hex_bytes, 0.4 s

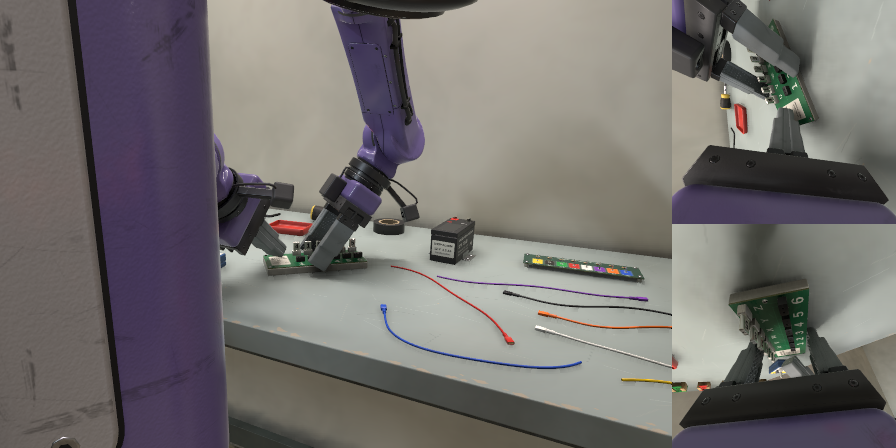R -29 214 668, -56 82 -15, 26 0 -97, 61. L -89 200 649, 38 67 63, -35 74 -57, 0. Camera 236, 0 25 97, 100 -1 0

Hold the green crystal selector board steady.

8077FC7F88067FB80E3148058B5897800800800FFF
